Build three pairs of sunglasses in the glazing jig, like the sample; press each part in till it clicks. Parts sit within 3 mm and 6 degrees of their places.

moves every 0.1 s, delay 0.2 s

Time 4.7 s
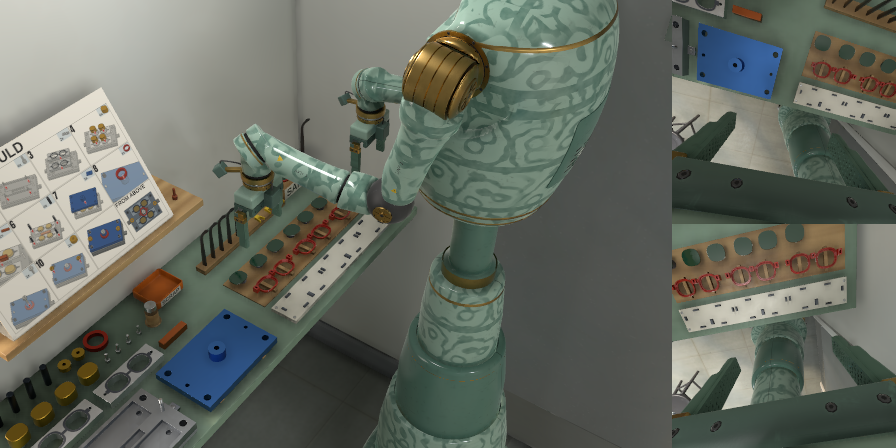C541 R526803656500600500553500585110e598752649 L466795583500600501553499585110e532750555

hold
B500502502
B501508506
B502517511
B502525517
B502532522
B503538526
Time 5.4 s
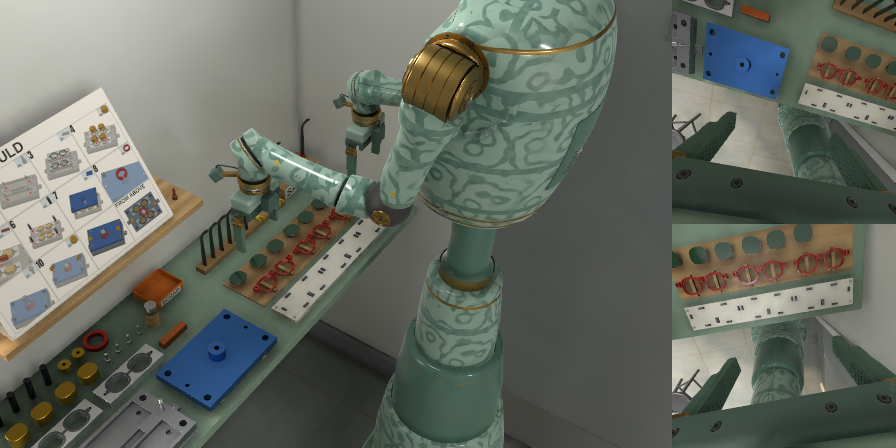C541 R520803649500600500550500586110e592752644 L463795575500600500550500586110e529750547

B504543529
B504547532
B503548532
L500500499 B503549533
B503548533
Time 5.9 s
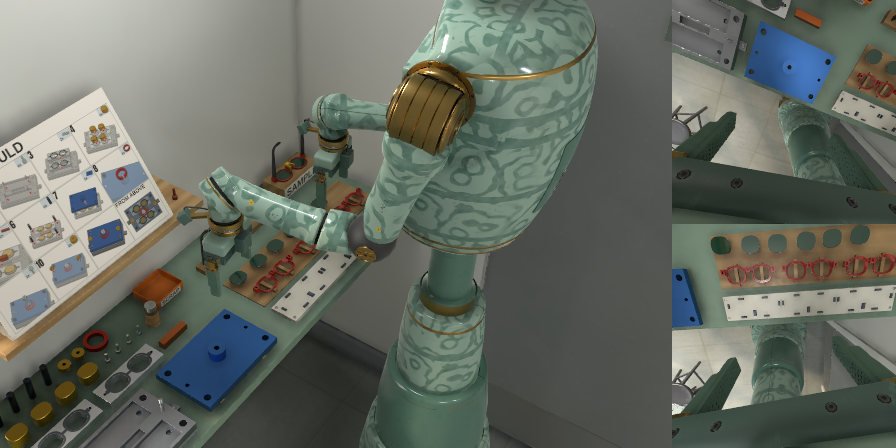C541 R500803621500600500540500592110e572752625 L451795541500600501540499592110e520750522

B503546531
B503541527
B503536524
B503529520
B502521515
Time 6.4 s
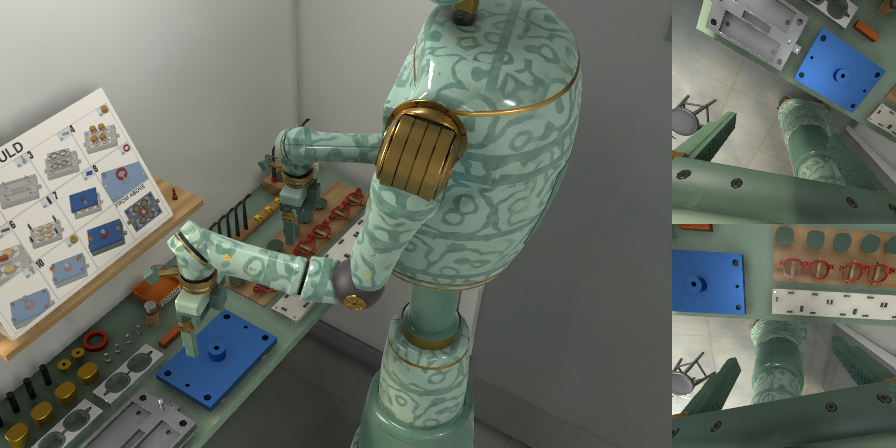C541 R483803591500600500530500596110e555752603 L444795506500600501530499596110e514750495

B501514510
hold
hold
hold
hold
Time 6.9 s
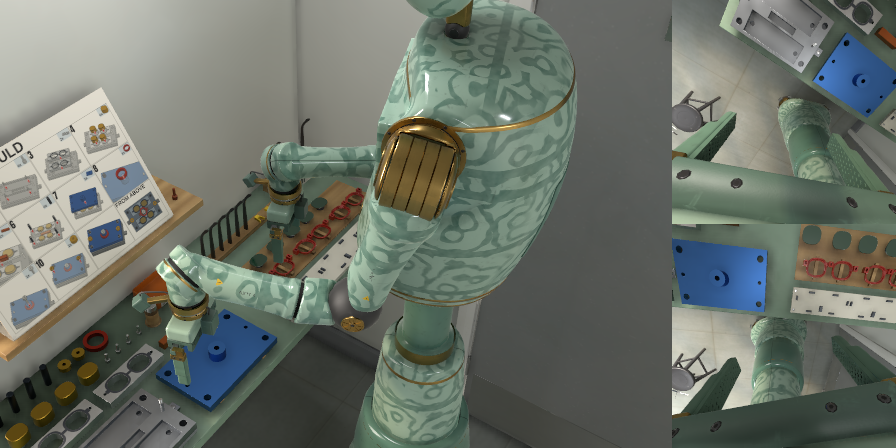C541 R479803583500600500527500596110e550752597 L443795497500600501526499596110e513750488

hold
R500499498
hold
hold
hold
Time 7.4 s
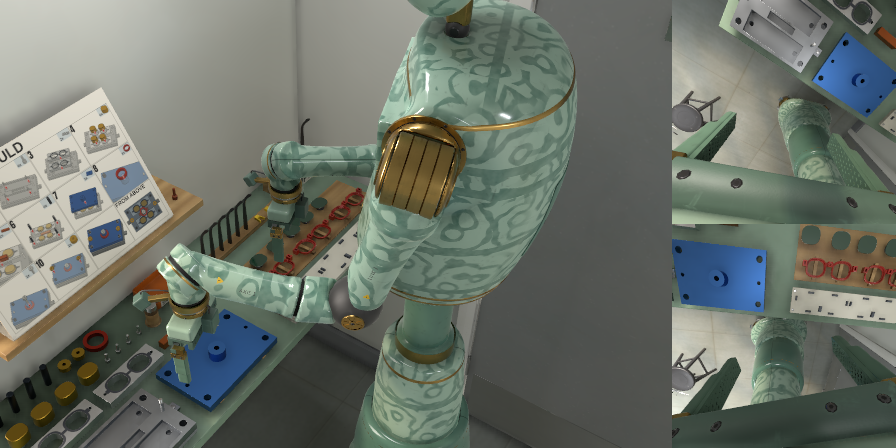C541 R479803583500600500527500596110e550752597 L443795497500600501526499596110e513750488

R499497506499497499500
R497494511498493498500
R496490518497489496500
R495487523495486496460
R495485527492481496460
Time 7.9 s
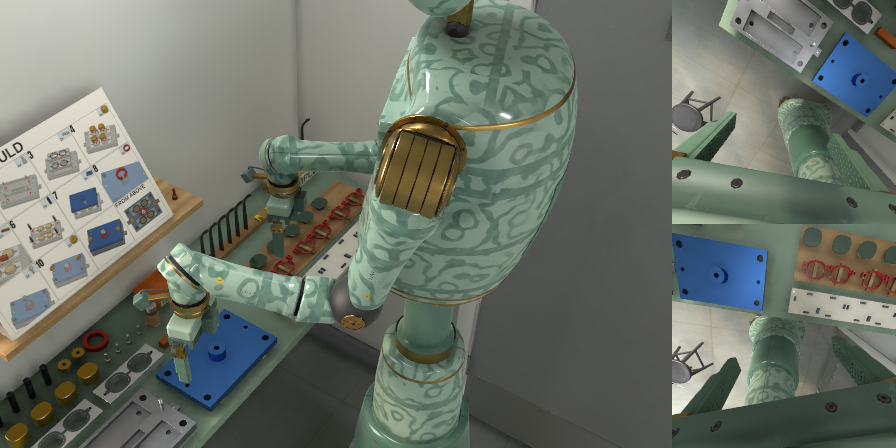C541 R478800588503600497517502599110e548751600 L443795497500600501527499596110e513750488

R496486528490478497460
R497488529489477500460
R497490528489478503460
R498493526491480504485
R498497523493481505500
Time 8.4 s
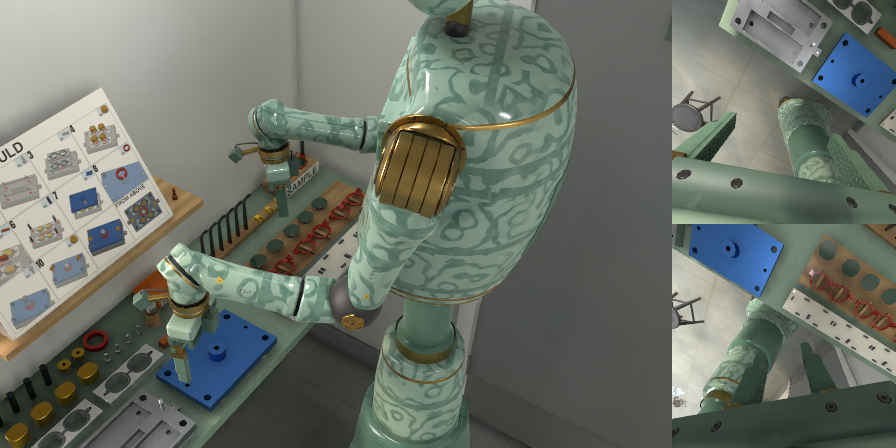C541 R476793603509598482477520595030e543748612 L443795497500600501527499596110e513750488

R497500522495482506500
R497503520497483507500
R496505518499484507500
R495507518502484507500
R493508516505485506500
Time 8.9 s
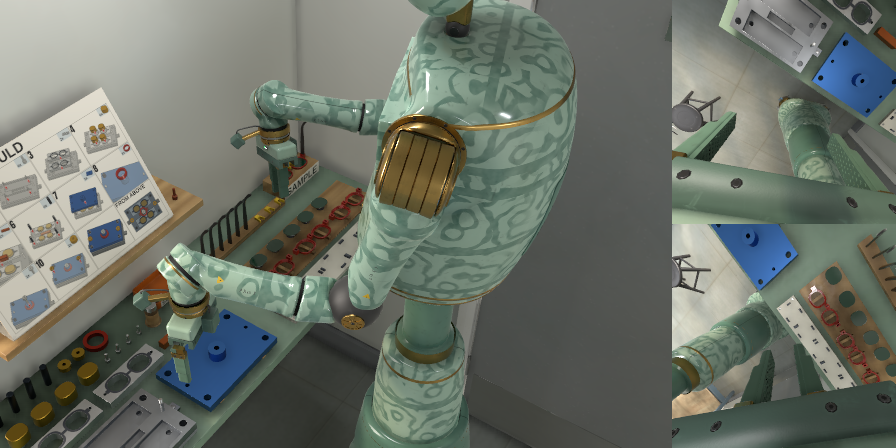C541 R474794615505597476444523580025e543745620 L443795497500600501527499596110e513750488

R491509515506486506500
R491509514508487505500
R491508512509488503500
R491507510509490502500
R492505508508492502500
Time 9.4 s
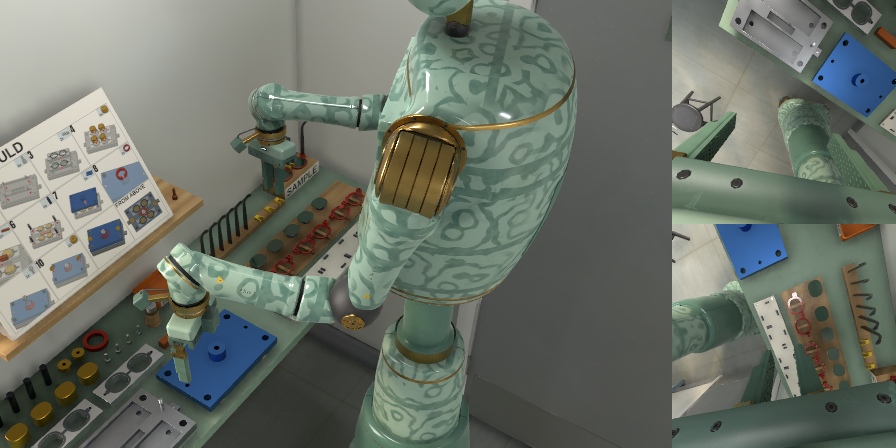C541 R469799623501599489424508564025e541744623 L443795497500600501527499596110e513750488

R495503506507494501500
R496502504505496501500
hold
hold
hold
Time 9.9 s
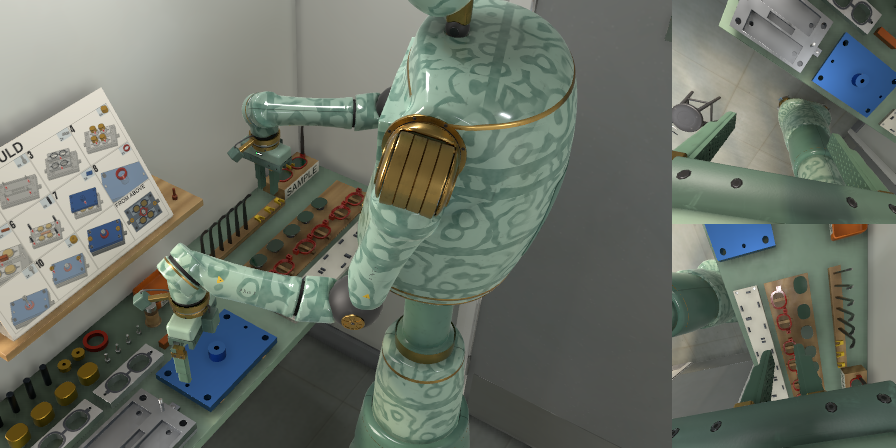C541 R466801626500600500417500556025e539743624 L443795497500600501527499596110e513750488

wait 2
R500502500 L500502500
R500507500e499507499 L500507500e500507500
R500511500e499513501 L501512500e500513501
R501516500e500517503 L501515500e500518501
R500520500e500518503 L500519500e500520500
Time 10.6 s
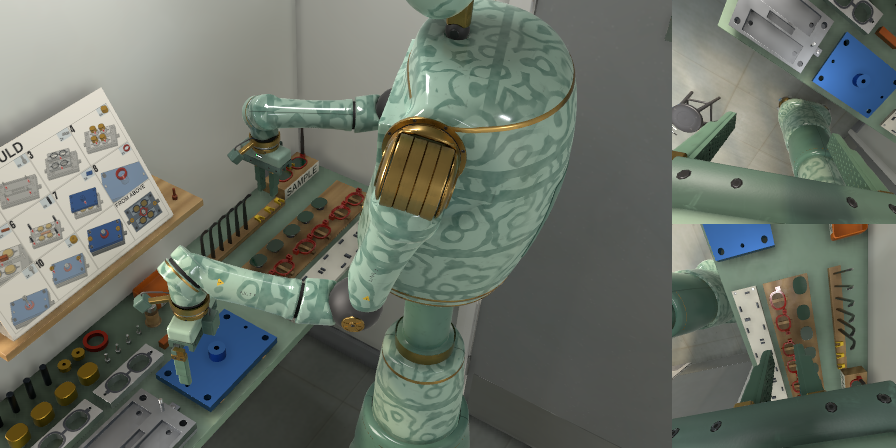C541 R466804626500600500417500556025e539745624 L443798497500600501527499596110e513753488

R501524500e499519503 L500524499e500521498
R501524500e499519503 L500525499e500521497
R500522500e499519502 L500522500e500520498
R500521500e499519502 L501521500e500520500
R500518500e500519502 L501518500e500520501
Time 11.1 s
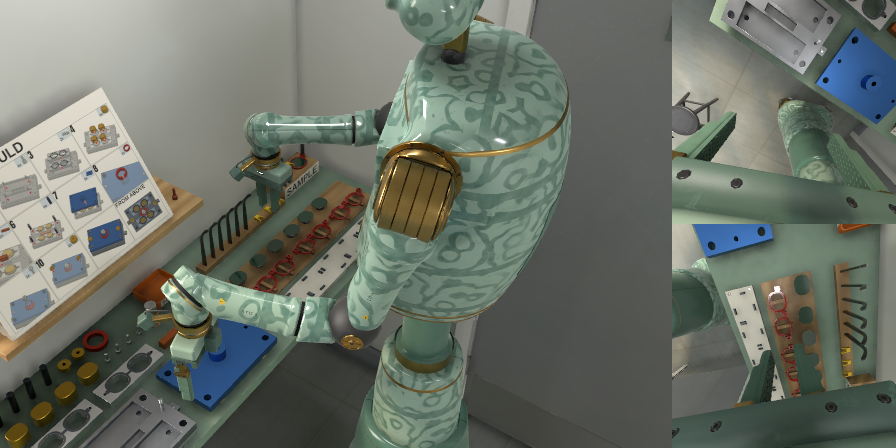C541 R466816626500600500417500556025e538756625 L443811497500600501527499596110e513764487

R501519500e500520502 L500519500e500520501
R501520500e499519502 L500520500e500520500
R500519500e499519502 L500520500e500520500
R500520500e499520502 L501520500e500521500
R500519500e499520502 L500519500e500521501
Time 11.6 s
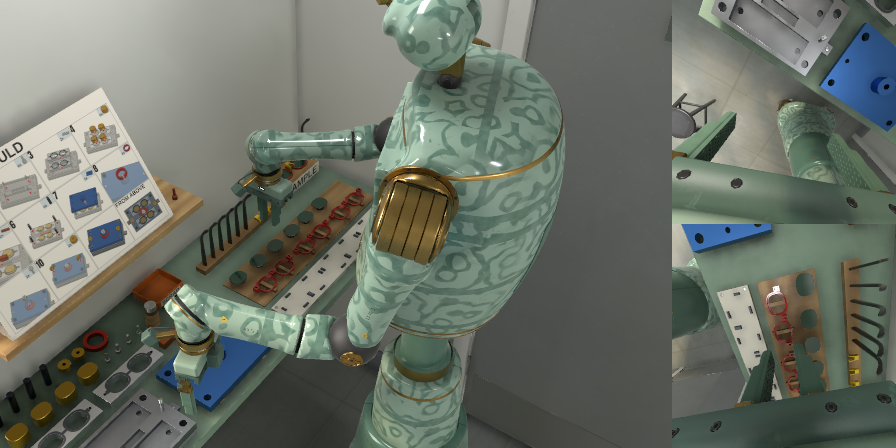C541 R466827626500600500417500556025e538767626 L443822497500600501527499596110e513775487

R501520500e499520502 L500520500e500521500
R500521500e499519502 L500521500e500520500
R500520500e499519502 L501520499e500520500
R501519500e499520502 L501519500e500520500
R501518499e499519502 L500518500e500520501
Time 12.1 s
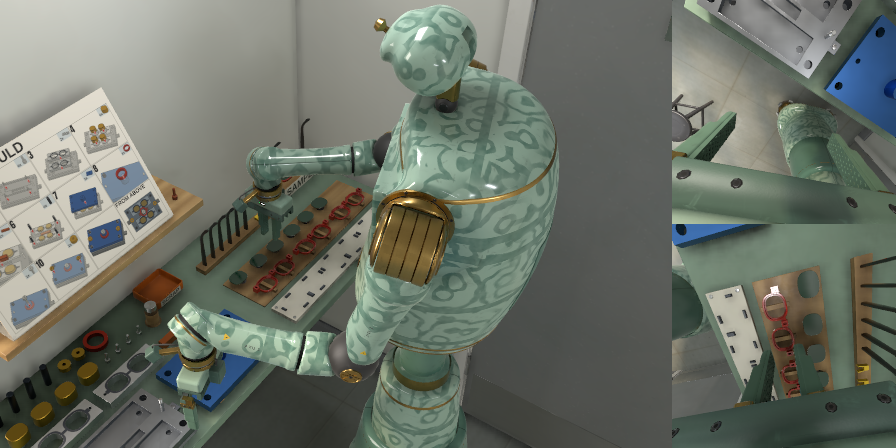C541 R466839626500600500417500556025e538777627 L443834497500600501527499596110e514786487

R500518499e499519502 L500518500e500520501
R500520500e499520502 L500520500e500521500
R500520500e499520503 L500521500e500521500
R500519500e499519503 L500519499e500521501
R501519500e499519503 L501519500e500520500
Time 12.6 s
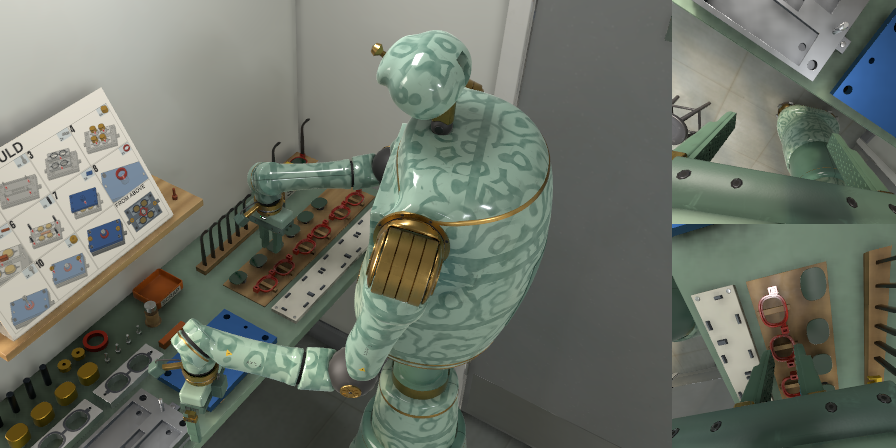C541 R466850626500600500417500556025e538788629 L443845497500600501527499596110e513798487

R501519500e499519504 L501519500e500520500
R501518500e499519505 L500518499e500521502
R500514500e499518506 L500514500e499520505
R500509500e499512505 L500509500e499514504
Re499504504 Le500506501
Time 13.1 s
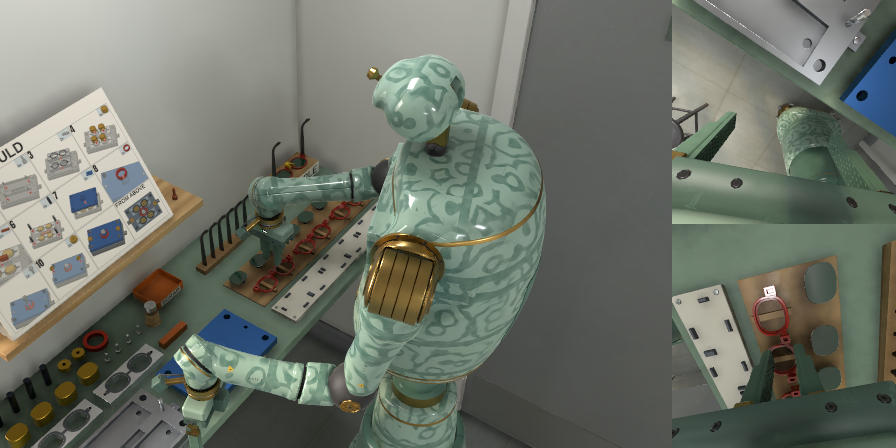C541 R466860626500600500417500556025e538799631 L443854497500600501526499596110e513809489

R500500500500500500500
hold
hold
R499506499
R499512499501500500500
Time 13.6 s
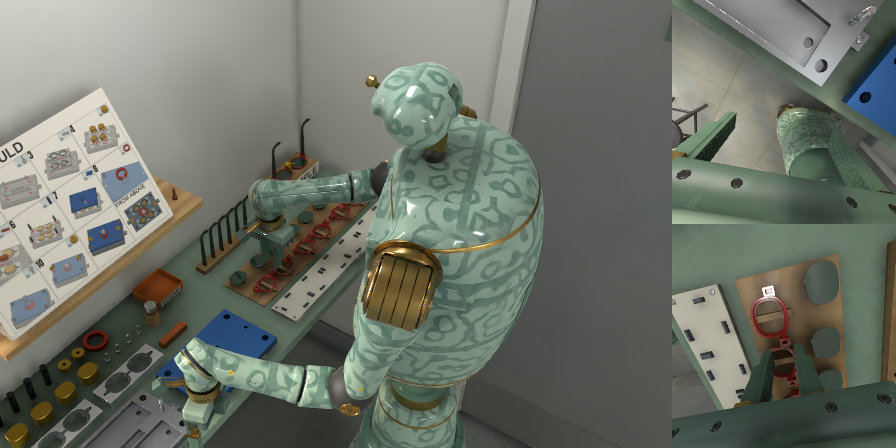C541 R466860626500600500417500556025e538800632 L443855497500600501527499596110e513810489

R499514499
R499514500
R500512500
R501508500
R501505500
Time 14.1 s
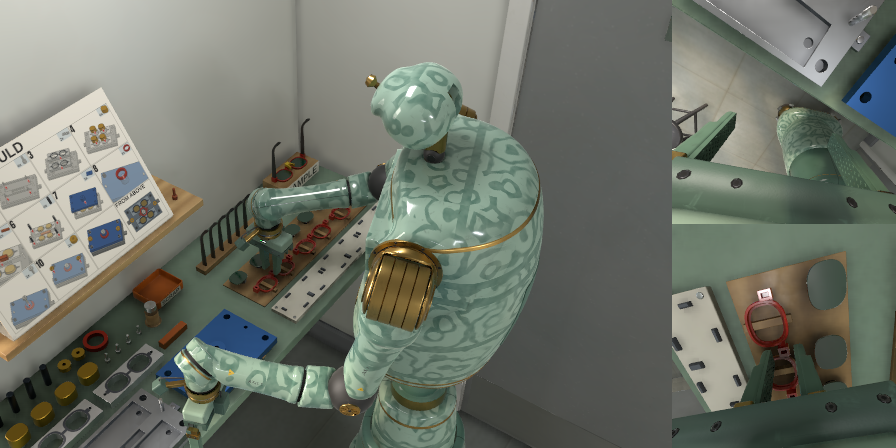C541 R465867626500600501417500556025e537800630 L443855497500600501527499596110e513810489

hold
R500501499
R500500499500500500475
hold
hold
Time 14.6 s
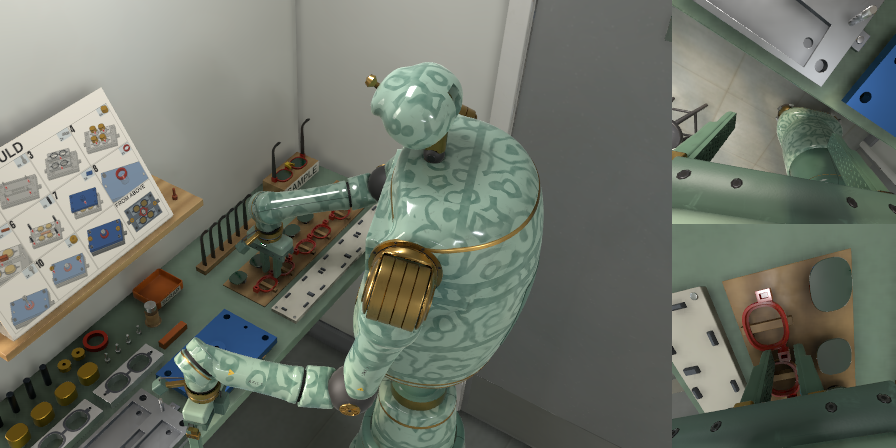C541 R465869626500600501417500556016e537800630 L443855497500600501527499596110e513810489

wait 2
R500497500
R502495499
R510493494
R520492487
R532494478
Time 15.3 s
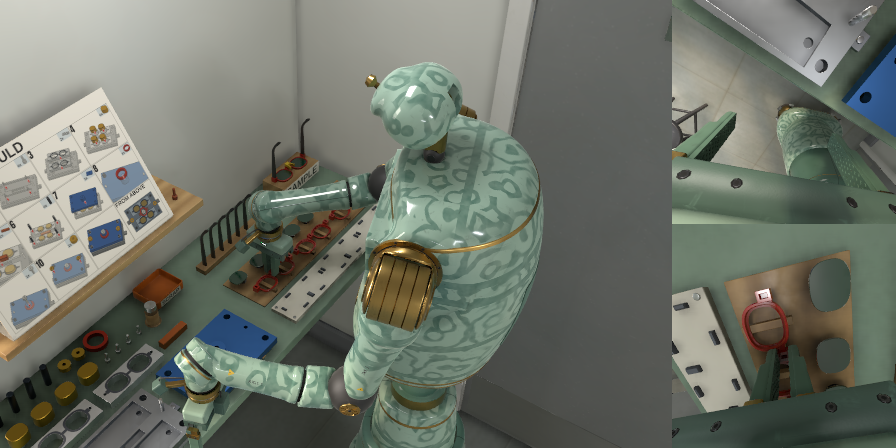C541 R466867625500600501417499556012e539801630 L443855497500600501527499596110e513810489

R539498473
R534501476
R524503483499501500500
R512503491
hold
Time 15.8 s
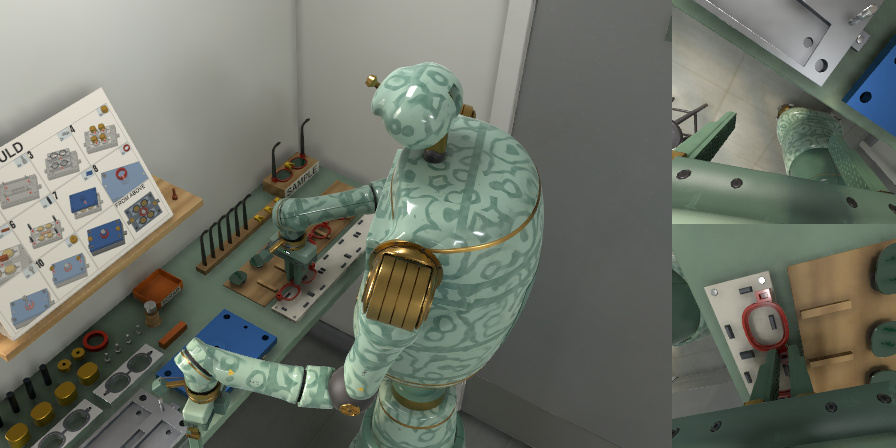C541 R483866614499600501417499556012e554804631 L443855497500600501527499596110e513810489

R501500500
hold
hold
R500502500501499499500
R500505501
R500506501
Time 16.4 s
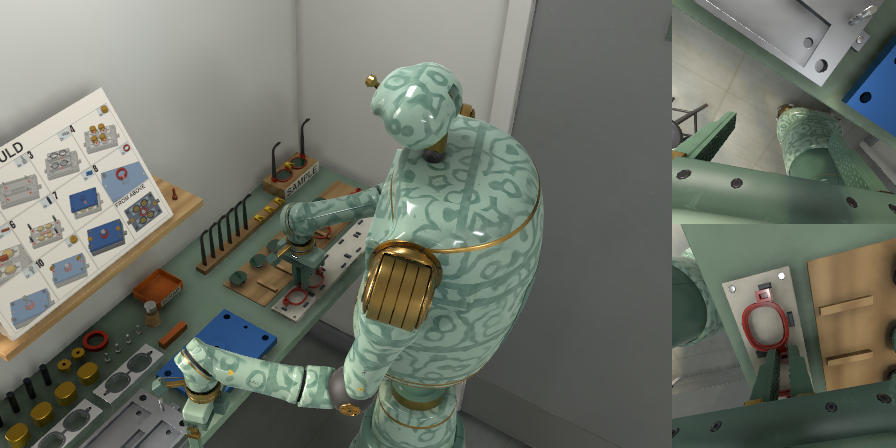C541 R485867612500600501418499557012e554804630 L443855497500600501527499596110e513810489

R500505500
R500504499
R500503499
hold
hold
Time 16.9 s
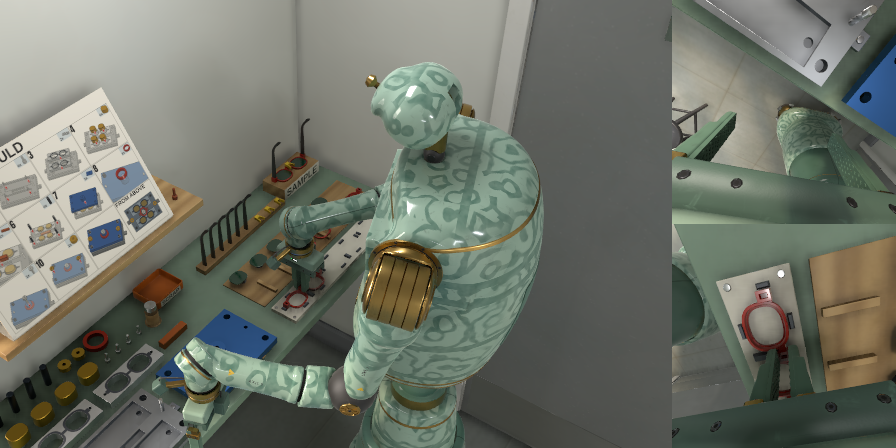C541 R484869613500600501417500556012e554804630 L443855497500600501527499596110e513810489

R501501500500500500511
hold
R501501500
hold
R501500500
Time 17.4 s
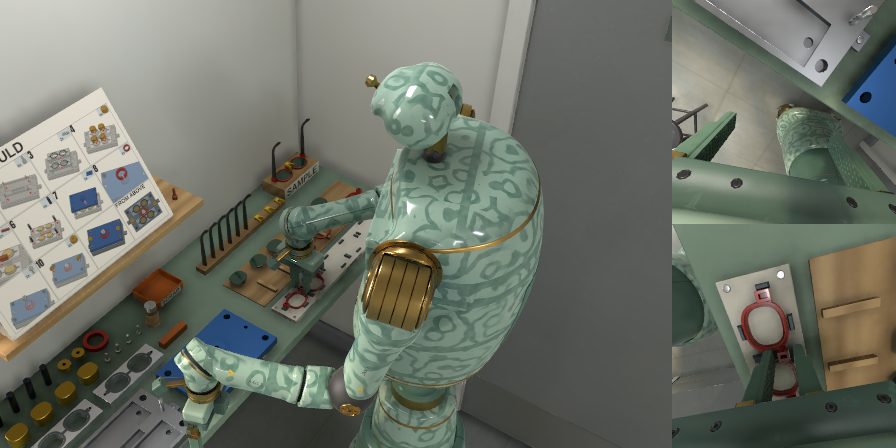C541 R484869613500600501417499556023e554804630 L443855497500600501527499596110e513810489

R501496500
R499491500
R491487502
R481486504500500500529
R467487507500501500500
R456489509
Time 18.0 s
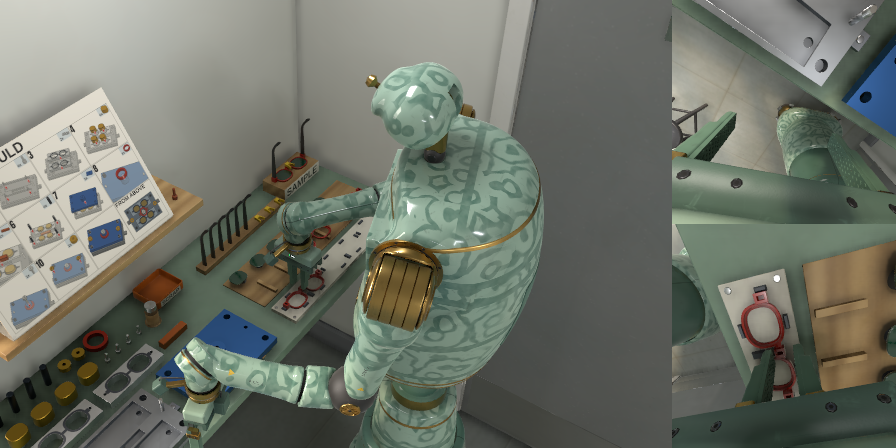C541 R481865613500600501417499556032e551804630 L443855497500600501527499596110e513810489

R452493511500501500500
R451498511500502501500
R453503511
R456506510500501501500
R466508507
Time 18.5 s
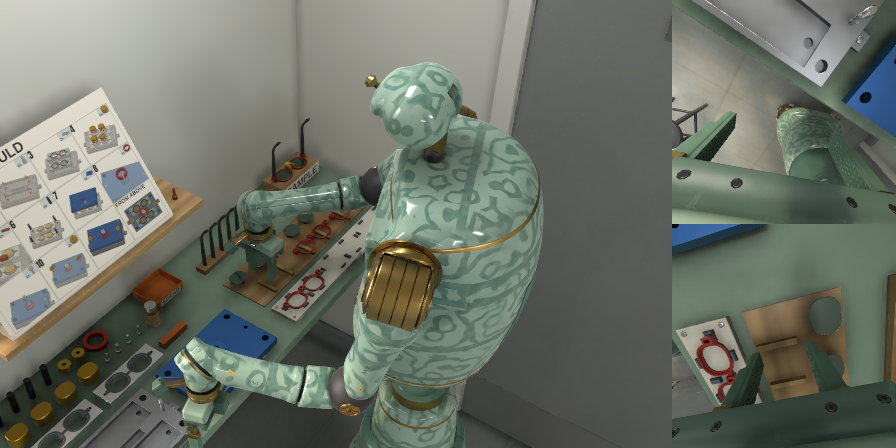C541 R455863619500600500419500559052e526798625 L443855497500600501527499596110e513810489

R478508505
R490505503501500501500
hold
hold
R501503500
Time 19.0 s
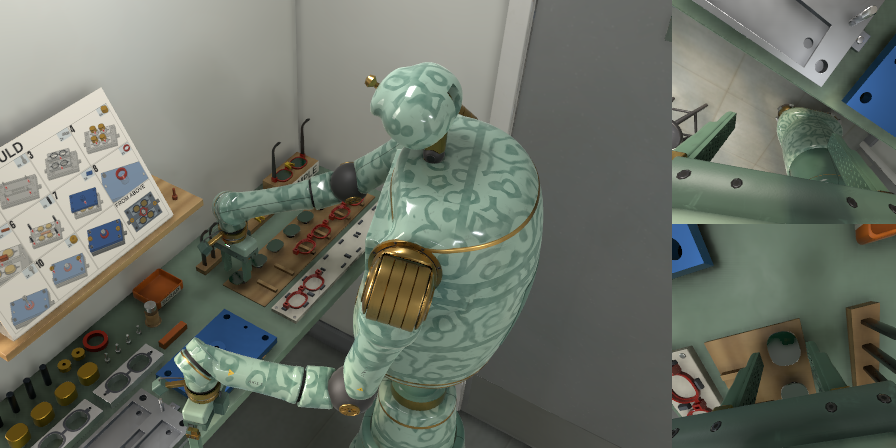C541 R444866621500600500419500559052e514792620 L443855497500600501527499596110e513810489

R500507500
R500508499500499500500
R500506499
R501504500
hold
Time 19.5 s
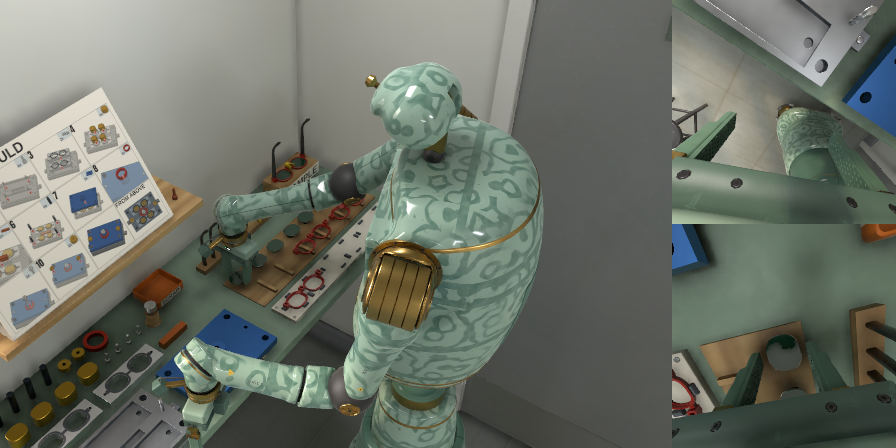C541 R444869621500600501419499558052e514792619 L443855497500600501527499596110e513810489

R500501500
R500500500500500500482
hold
hold
R500500500500500500493
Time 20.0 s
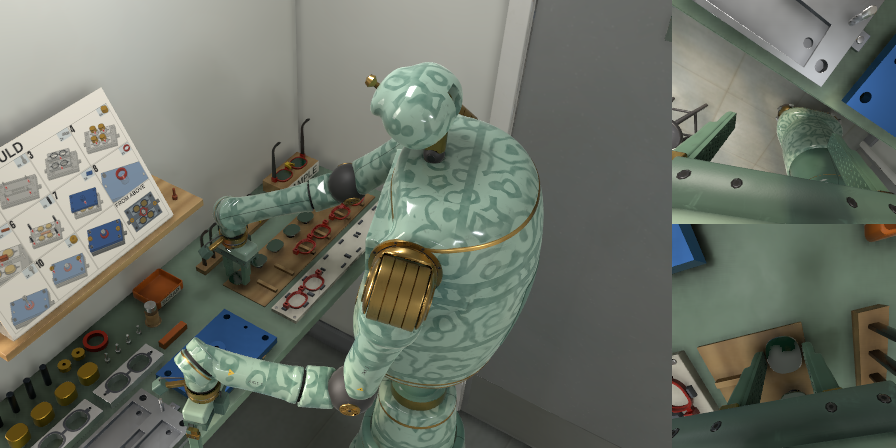C541 R444869621500600501419500558038e513792619 L443855497500600501527499596110e513810489

R500499500
R500497500
R502494499
R508489496
R517487492
R530491486
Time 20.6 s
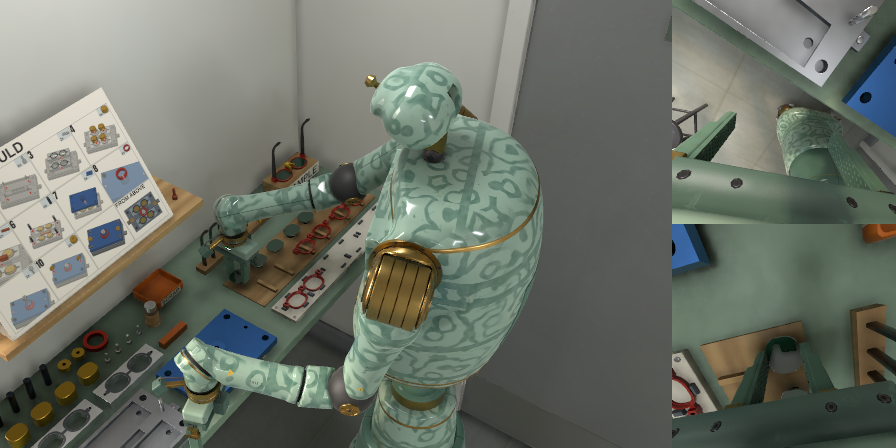C541 R446867620500600501419499558038e516793621 L443855497500600501527499596110e513810489

R541496481
R546499479500499500500
R547500478
R547501477499499499500
R545503478
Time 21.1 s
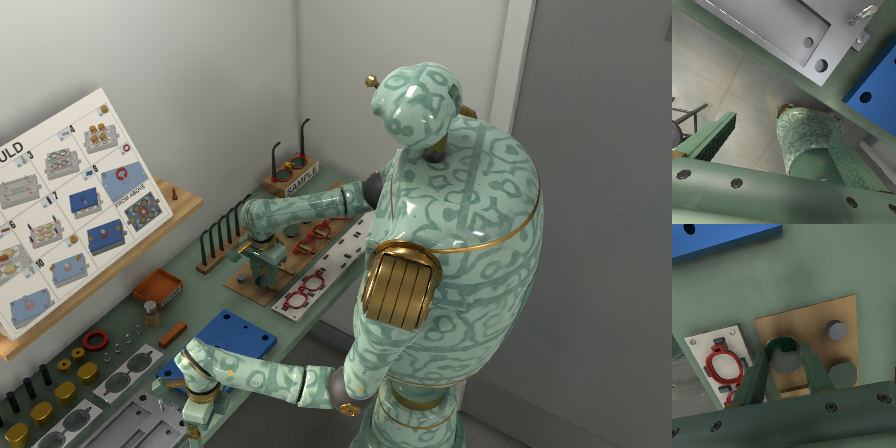C541 R466864611498600501418498558038e538803625 L443855497500600501527499596110e513810489

R534506484
R522508490
R510505494
hold
hold
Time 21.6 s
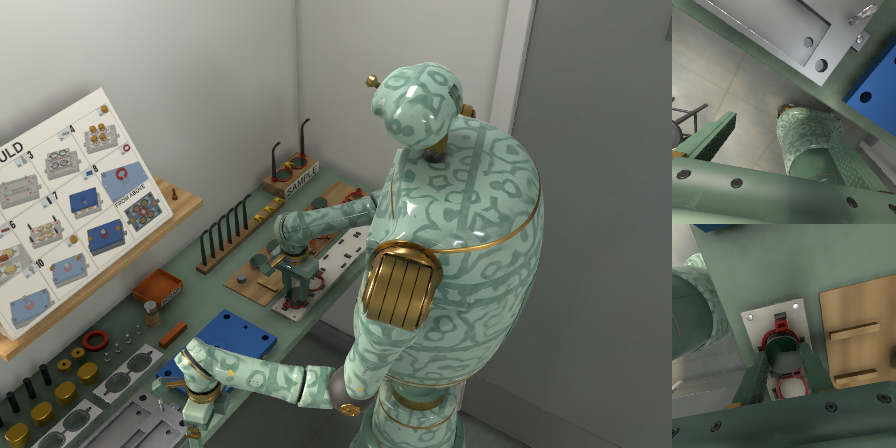C541 R482867604499600501418499557038e551806626 L443855497500600501527499596110e513810489

R500500500500499500500
hold
hold
R500502500500501500500
R500505500
R500506500
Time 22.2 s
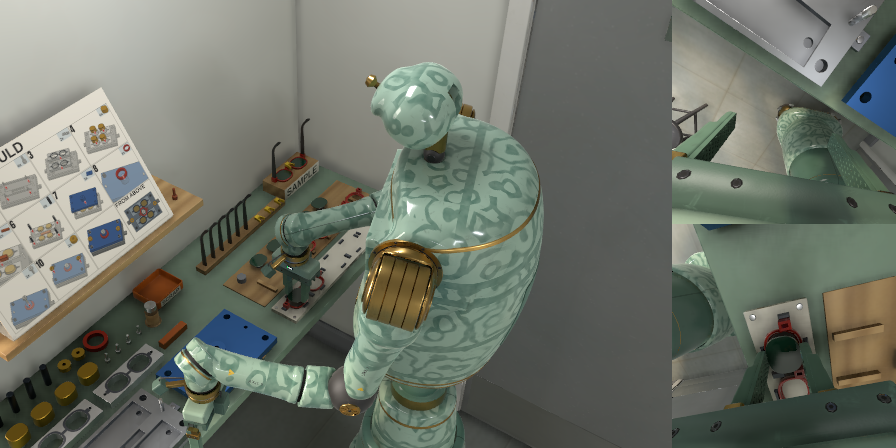C541 R482867603500600501417499556038e551806626 L443855497500600501527499596110e513810489

R500505500
R500503500
R501502500500500500510
R501501500500500500509
hold
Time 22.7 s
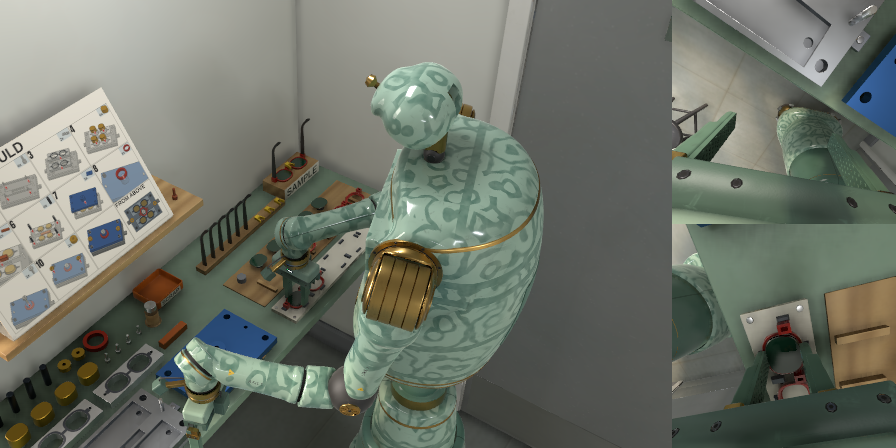C541 R482870603500600501418499557038e551806625 L443855497500600501527499596110e513810489

hold
hold
R500497500e502502497
R500495500500500500463
hold
hold
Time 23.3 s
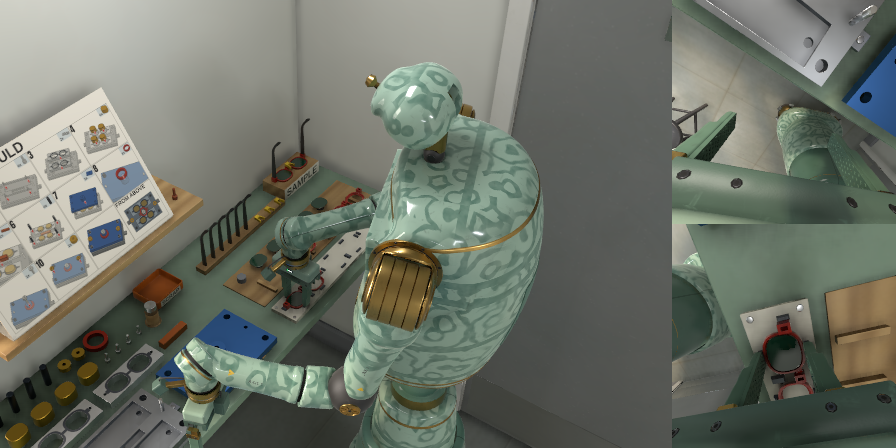C541 R482869603500600501418499557032e551807624 L443855497500600501527499596110e513811489

R501502501
R501503501
R500505500
R500507499
R500509499
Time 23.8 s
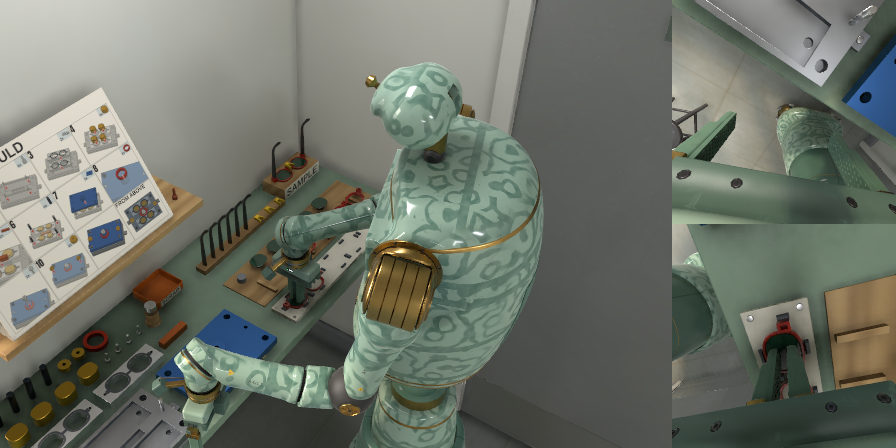C541 R482869604500600501418499557009e551807624 L443855497500600501527499596110e513811489

R501513499
hold
hold
hold
L499500501
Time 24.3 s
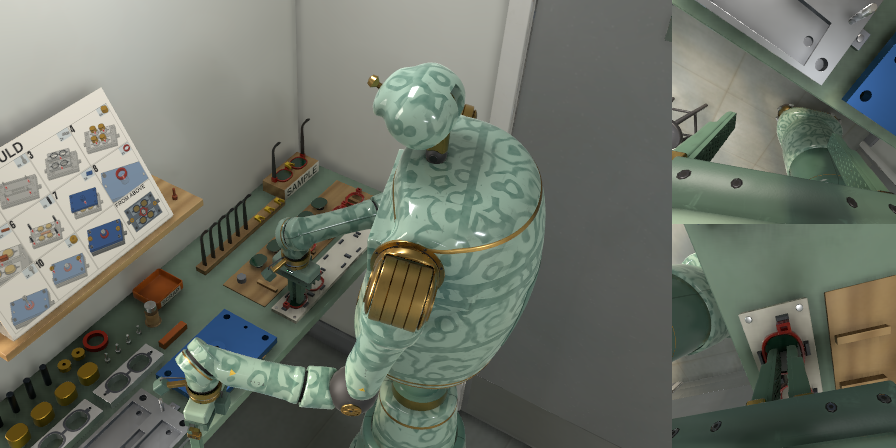C541 R482870604499600501418499557009e551806624 L443855497500600501527499596110e513810489

hold
R500506499
R500499499
R500492499
R499487501
R495486507
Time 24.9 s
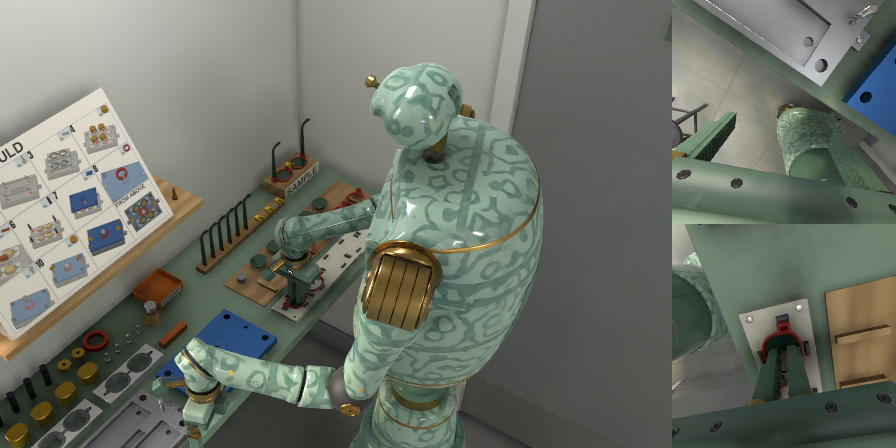C541 R482869603500600501418500557009e551807625 L443855497500600501527499596110e513811489

R488489516500500500540
R479493528500500500540
R472497536500500500540
R470499539500500500510
R469500540
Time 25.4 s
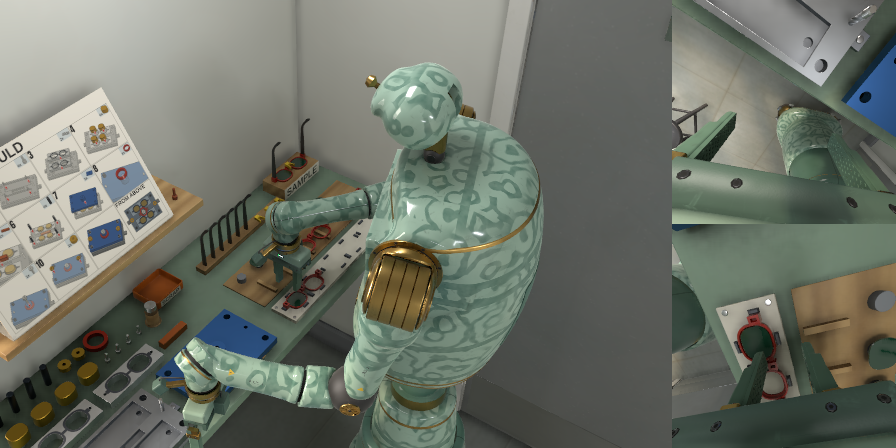C541 R473864615500600500418500557052e544803629 L443855497500600501527499596110e513811489

R470501540
R471501538
R478503529
R486505518
R493503509
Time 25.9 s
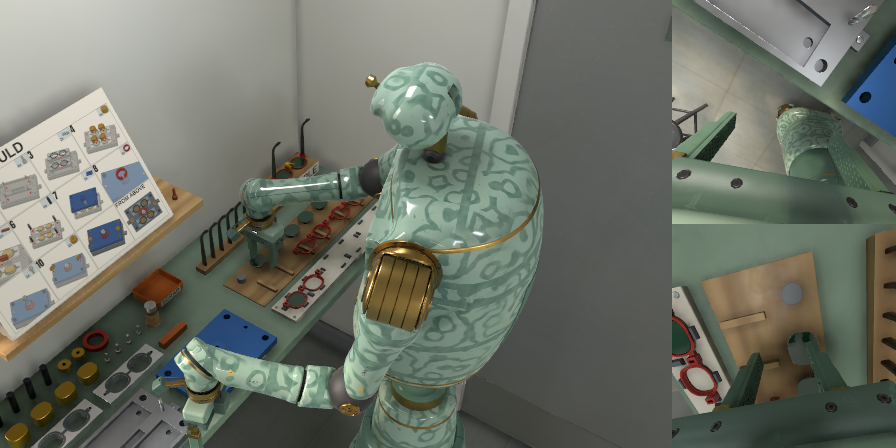C541 R458865635500600500418500557053e529796631 L443855497500600501527499596110e513811489

hold
hold
hold
R501503500
R501506500
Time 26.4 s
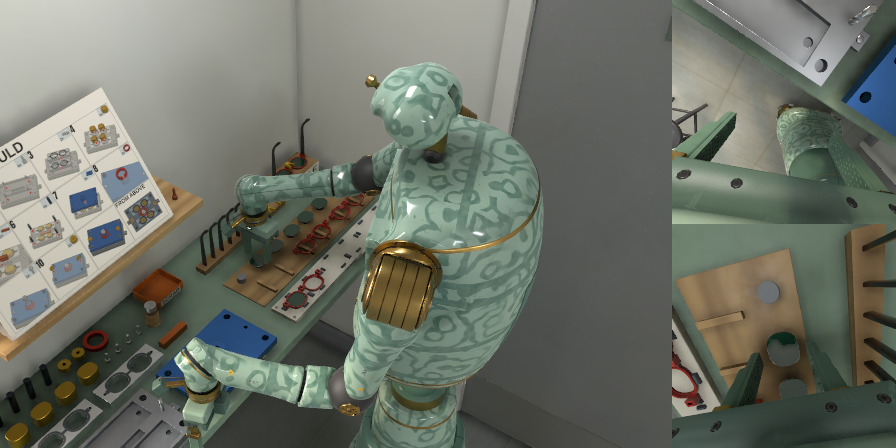C541 R456866637500600500418499557053e527795631 L443855497500600501527499596110e513811489

R501508499
R500507499
R501504500
R500502500
hold
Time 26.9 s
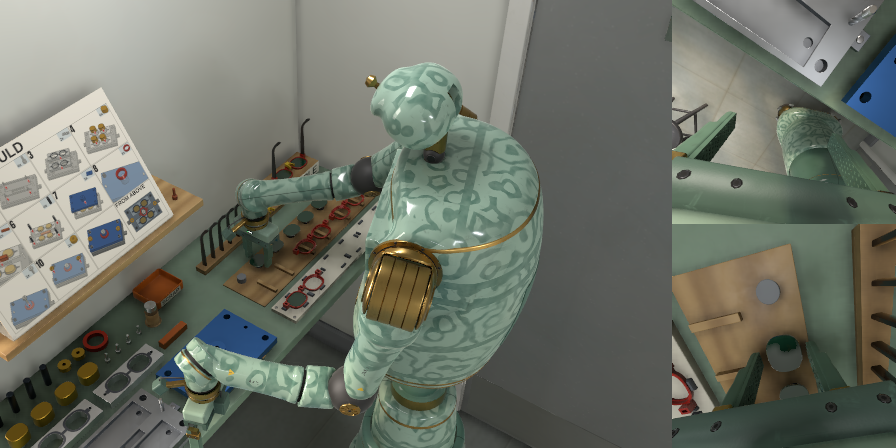C541 R456869637500600500418499557053e526795630 L443855497500600501527499596110e513811489

hold
R501499499500500500481
hold
R500500500
hold
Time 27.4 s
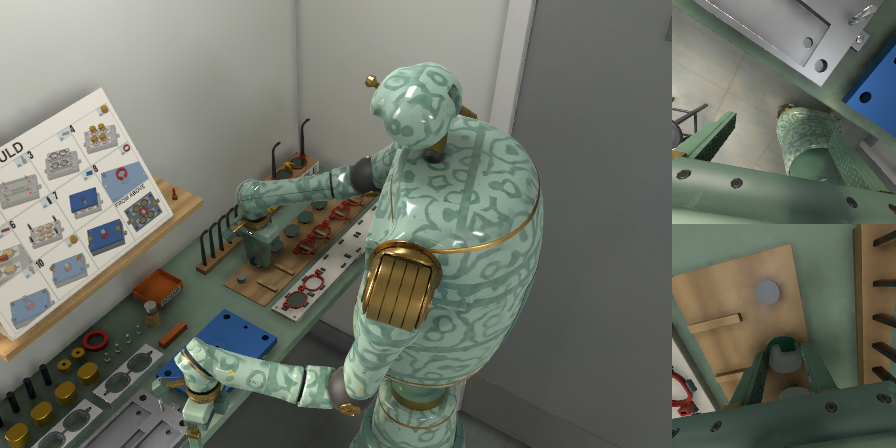C541 R456869637500600500418499557038e526795630 L443855497500600501527499596110e513811489

R500499500
R500497500500500500494
R502494500
R508489496
R516487492
R529490485500500500500
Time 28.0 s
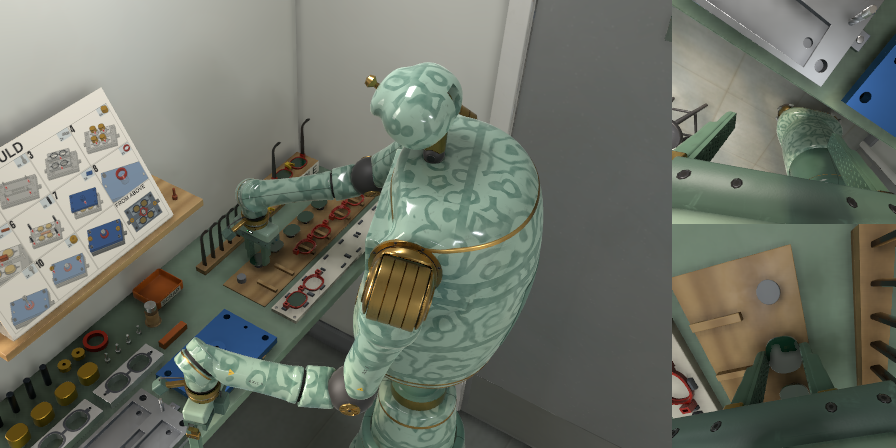C541 R457867637499600500418499557038e529796631 L443855497500600501527499596110e513811489

R539496479
R544499477
R545501476
R544502477e540506500
R542503478
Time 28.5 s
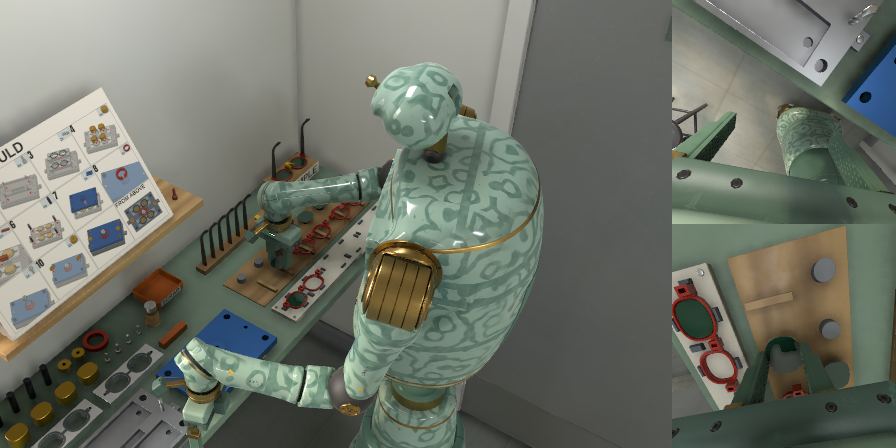C541 R475864627499600501418498557038e549801635 L443855497500600501527499596110e513811489

R533505483
R520507489
R509505494
hold
R501500500
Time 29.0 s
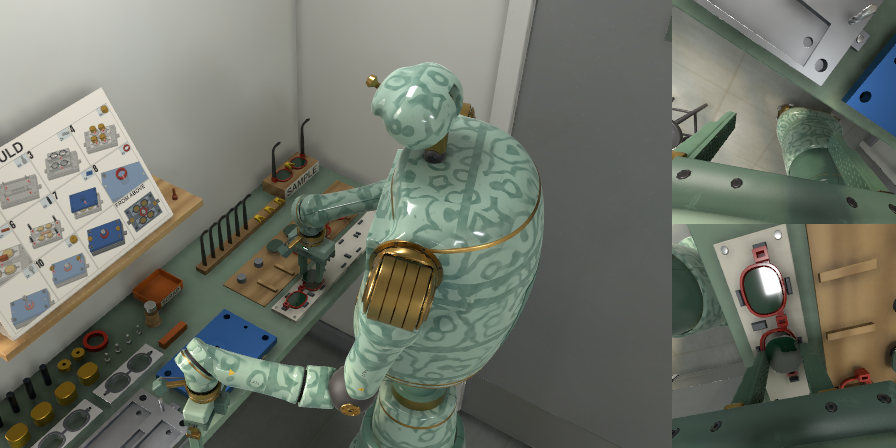C541 R492866618499600501418499557038e562802635 L443855497500600501527499596110e513810489

hold
R500500500
R500503501
R500505501500499500500
R500506500
R500505499
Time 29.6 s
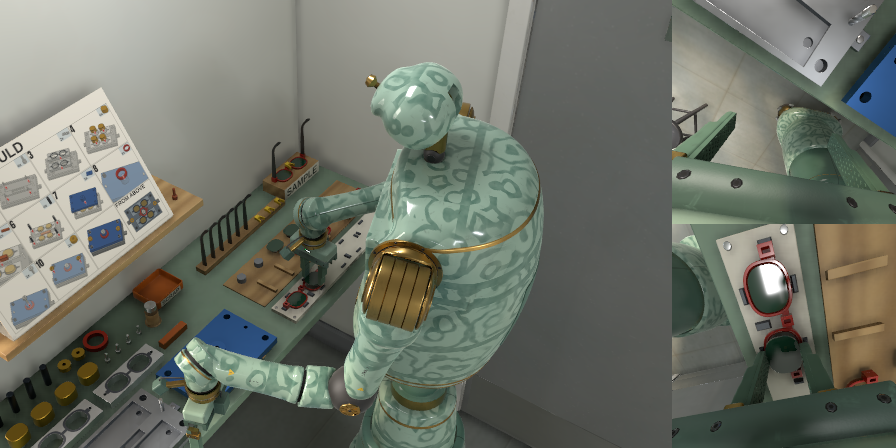C541 R492868619500600501417499556038e562802635 L443855497500600501527499596110e513810489

R500503500
R500502500500500500510
R500501500500500500509
hold
hold
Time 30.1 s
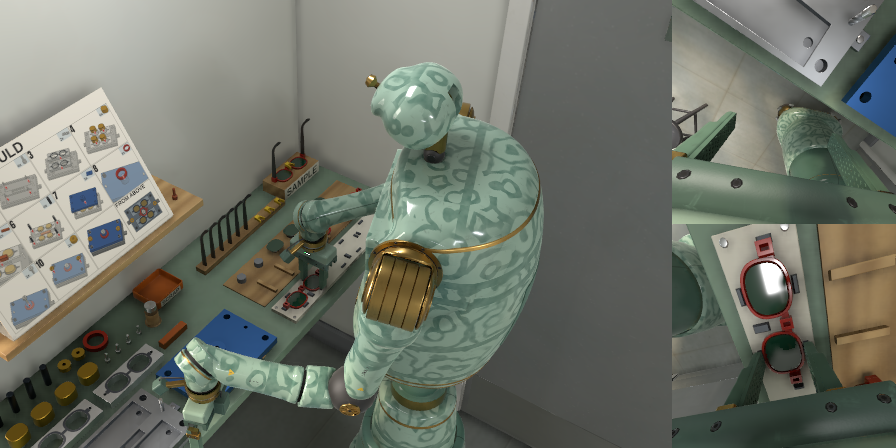C541 R492869619500600501417499556047e562802634 L443855497500600501527499596110e513810489

hold
R500497500
R500495500500500500463
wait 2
R501501500
R501503500
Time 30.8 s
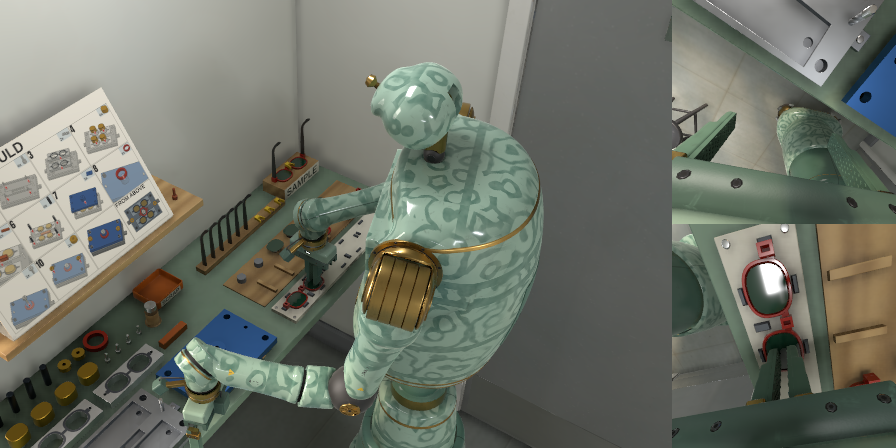C541 R492868619500600501417499556010e562802635 L443855497500600501527499596110e513810489

R500506500
R500507499
R500509500
R501513500
hold
